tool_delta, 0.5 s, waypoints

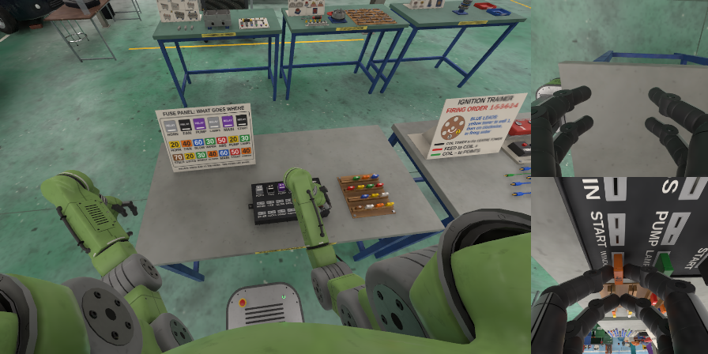R 246 736 362, 57 82 7, -13 0 99, 6, tips 18 -12 146, 18 11 146, -18 7 146, -18 -7 146. L -505 680 254, 0 100 0, -13 0 99, 60, tips 19 38 147, 18 -38 147, -18 -37 147, -18 38 146. Base. Head -7 56. Camera 810, 0 83 56, 100 0 0

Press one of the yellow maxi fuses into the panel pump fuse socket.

R433521507500500500510t501495500i500505500m500509500r500492500 L500499499500500500501t500501500i500499500m500500500r500500500 B500500500
